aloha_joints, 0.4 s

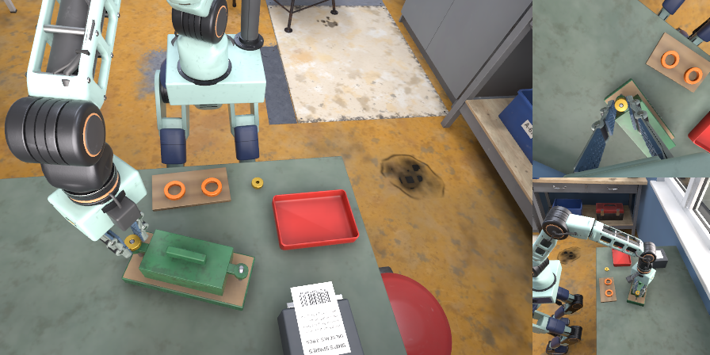R joints 25 30 15 82 -8 69 123, 556 -139 109, 0 0 -100, -74 67 0, 25. Torso joints 238. Base. Camera 798 14 660, -53 15 -84, 13 99 9
[0.437, 0.528, 0.261, 1.439, -0.144, 1.197, 2.146, 0.18, 0.238, 0.000, 0.000, 0.000]

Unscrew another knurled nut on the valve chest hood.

[0.482, 0.534, 0.328, 1.441, -0.182, 1.199, 1.790, 0.00, 0.238, 0.000, 0.000, 0.000]
